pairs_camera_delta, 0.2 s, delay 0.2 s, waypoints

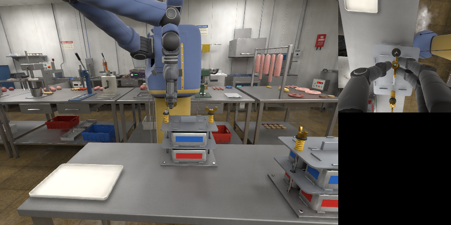R 10 -44 787, 1 95 32, 7 -32 95, 11, tips 0 -18 176, 15 15 177, -15 15 178. Base. Camera 485, -2 -95 -31

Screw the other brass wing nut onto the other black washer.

position x=-19 y=+2 z=+4 grip=-11 thumb thumb_x=+0 thumb_y=+5 thumb_z=-2 index index_x=+0 index_y=-5 index_z=-2 middle middle_x=+0 middle_y=-6 middle_z=-2 | base forward=+0 left=+0 turn_left=+0.0
